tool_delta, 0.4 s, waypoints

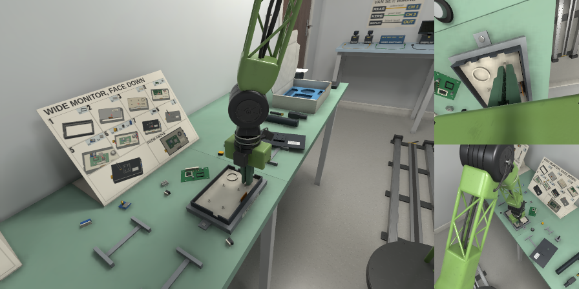R 52 428 474, -1 100 1, 82 1 -58, 3. Base. Camera 1246, -4 52 85, 100 8 0

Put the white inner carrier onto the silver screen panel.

R500500499499500500515 B500500500
